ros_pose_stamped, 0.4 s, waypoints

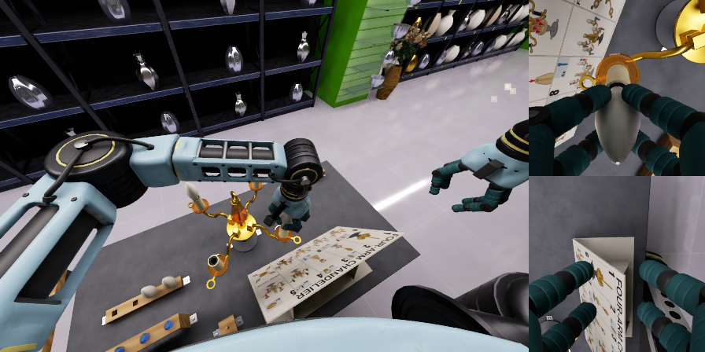R 275 -470 400, 0 0 -100, -96 -27 0, 33, tips 18 -25 131, 19 24 131, -19 24 131, -19 -24 131. L 337 -116 285, 1 1 -100, 78 62 1, 6, tips 19 11 130, 19 -12 130, -19 -11 131, -19 12 130. Base. Head -10 50. Camera 128 -17 736, 63 -11 -77, -17 -98 0
right_pose: {position: {x: 0.2751, y: -0.4699, z: 0.3997}, orientation: {x: -0.798, y: 0.602, z: -0.001, w: 0.000}}
right_gripper: {position: 0.0326}
right_thumb: {thumb_x: 0.0184, thumb_y: -0.0246, thumb_z: 0.1309}
right_index: {index_x: 0.0186, index_y: 0.0242, index_z: 0.1309}
right_middle: {middle_x: -0.0186, middle_y: 0.0241, middle_z: 0.1310}
right_ring: {ring_x: -0.0186, ring_y: -0.0245, ring_z: 0.1313}
left_pose: {position: {x: 0.3371, y: -0.1159, z: 0.2848}, orientation: {x: 0.433, y: 0.901, z: 0.006, w: 0.001}}
left_gripper: {position: 0.0064}
left_thumb: {thumb_x: 0.0195, thumb_y: 0.0109, thumb_z: 0.1302}
left_index: {index_x: 0.0186, index_y: -0.0117, index_z: 0.1302}
left_middle: {middle_x: -0.0186, middle_y: -0.0106, middle_z: 0.1307}
left_ring: {ring_x: -0.0186, ring_y: 0.0121, ring_z: 0.1303}
base: {forward: 0.0000, left: 0.0000, turn_left: 0.000}
head: {pan: -0.174, tilt: 0.874}

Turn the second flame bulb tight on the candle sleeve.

right_pose: {position: {x: 0.2752, y: -0.4696, z: 0.3998}, orientation: {x: -0.798, y: 0.602, z: -0.001, w: -0.001}}
right_gripper: {position: 0.0332}
right_thumb: {thumb_x: 0.0181, thumb_y: -0.0247, thumb_z: 0.1311}
right_index: {index_x: 0.0186, index_y: 0.0252, index_z: 0.1307}
right_middle: {middle_x: -0.0186, middle_y: 0.0242, middle_z: 0.1311}
right_ring: {ring_x: -0.0186, ring_y: -0.0244, ring_z: 0.1313}
left_pose: {position: {x: 0.3373, y: -0.1159, z: 0.2843}, orientation: {x: 0.715, y: 0.699, z: 0.004, w: -0.004}}
left_gripper: {position: 0.0000}
left_thumb: {thumb_x: 0.0184, thumb_y: 0.0027, thumb_z: 0.1261}
left_index: {index_x: 0.0186, index_y: 0.0023, index_z: 0.1242}
left_middle: {middle_x: -0.0186, middle_y: 0.0044, middle_z: 0.1237}
left_ring: {ring_x: -0.0186, ring_y: -0.0022, ring_z: 0.1242}
